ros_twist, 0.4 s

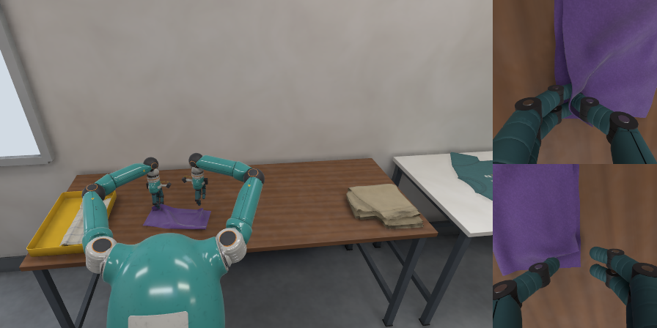R 552 -97 881, 3 0 -100, 98 -18 3, 35, tips 0 -27 145, 12 25 147, -12 25 147. L 583 123 831, -16 -4 -99, -97 17 15, 0, tips 0 3 145, 12 -4 148, -12 -4 146. Base. Camera -756 -212 1877, 85 -8 -52, -9 -100 0

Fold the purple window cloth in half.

right_twist: {linear: {x: 0.021, y: 0.024, z: -0.055}, angular: {x: -0.01, y: -0.04, z: 0.00}}
right_gripper: {position: 0.034}
right_thumb: {thumb_x: 0.000, thumb_y: 0.000, thumb_z: 0.000}
right_index: {index_x: 0.000, index_y: 0.000, index_z: 0.000}
right_middle: {middle_x: 0.000, middle_y: 0.000, middle_z: 0.000}
left_twist: {linear: {x: 0.000, y: 0.000, z: 0.000}, angular: {x: 0.00, y: 0.00, z: 0.00}}
left_gripper: {position: 0.000}
left_thumb: {thumb_x: 0.000, thumb_y: 0.000, thumb_z: 0.000}
left_index: {index_x: 0.000, index_y: 0.000, index_z: 0.000}
left_middle: {middle_x: 0.000, middle_y: 0.000, middle_z: 0.000}
cmd_vel: {linear: {x: 0.000, y: 0.000}, angular: {z: 0.000}}
